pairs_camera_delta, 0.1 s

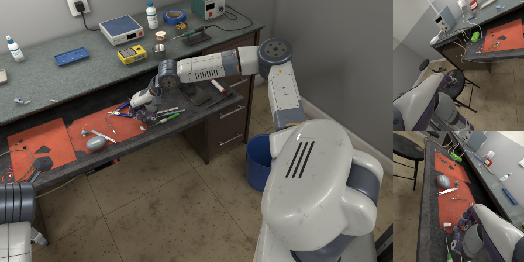R -186 -39 1057, 2 69 72, -99 -8 11, 5, tips 18 32 106, 18 60 108, 7 44 69, -10 41 61, -21 40 55. L -385 225 637, 5 69 72, 96 16 -22, 96, tips 15 12 123, 21 -106 124, 4 -106 125, -13 -107 122, -28 -104 102. Base. Camera 1503, -5 -69 -72

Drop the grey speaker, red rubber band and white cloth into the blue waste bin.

R: position x=+6 y=-15 z=-15 grip=-4 thumb thumb_x=+1 thumb_y=+2 thumb_z=-1 index index_x=+1 index_y=-4 index_z=-2 middle middle_x=+0 middle_y=+0 middle_z=+1 ring ring_x=+0 ring_y=+0 ring_z=+0 little little_x=+0 little_y=+0 little_z=+0 | L: position x=+0 y=+0 z=+0 | base forward=+0 left=+0 turn_left=+0.0
